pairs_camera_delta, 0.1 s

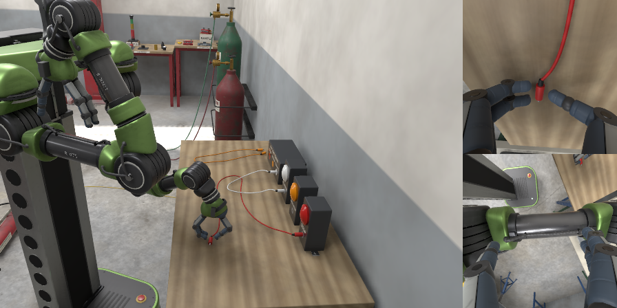R -396 -93 832, -5 89 44, 95 18 -27, 126, tips 0 -75 146, 12 74 147, -12 74 147. L -71 293 1206, -11 96 27, 99 12 -2, 23, tips 0 20 130, 12 -20 131, -12 -20 130. Base. Camera 1614, 5 -89 -44

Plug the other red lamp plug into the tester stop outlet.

R: position x=+0 y=+0 z=+0 | L: position x=-1 y=+10 z=+4 grip=+1 thumb thumb_x=+0 thumb_y=+1 thumb_z=+0 index index_x=+0 index_y=+0 index_z=+0 middle middle_x=+0 middle_y=+0 middle_z=+0 | base forward=+0 left=+0 turn_left=+0.0
